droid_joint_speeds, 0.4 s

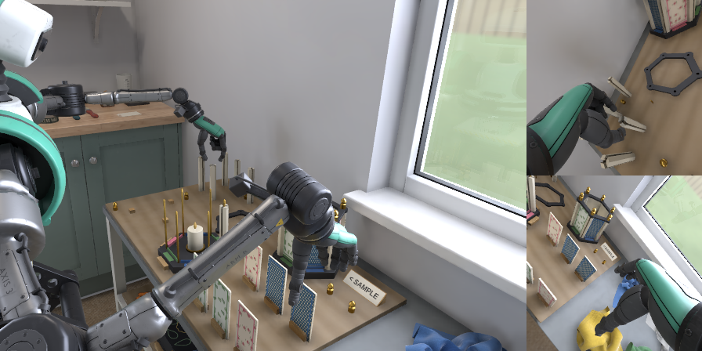R joints 14 65 20 102 84 -85 -20, 469 -437 237, 0 2 -100, 89 46 1, 96, tips 15 -12 123, 21 106 124, 4 106 125, -13 107 122, -28 104 102. L joints 82 62 -73 82 91 -57 -15, 611 318 167, 0 1 -100, -85 52 0, 20, tips 15 -22 124, 15 -72 125, 7 -43 74, -10 -40 66, -21 -39 60. Torso joints 231. Base. Camera 119 -873 637, 46 80 -38, 87 -48 4

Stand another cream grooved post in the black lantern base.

[0.00, 0.00, 0.00, 0.00, 0.00, 0.00, 0.00, 0.00, 0.000, 0.000, 0.000, 0.000, 0.000, 0.000, 0.000, 0.000, 0.000, 0.000, 0.000, 0.000, 0.000, 0.000, 0.000, -0.09, -0.01, -0.01, -0.03, -0.01, 0.09, -0.04, 0.84, -0.001, -0.012, 0.000, 0.000, 0.012, 0.000, 0.000, 0.000, 0.000, 0.000, 0.000, 0.000, 0.000, 0.000, 0.000, 0.000, 0.000, 0.000, 0.000]
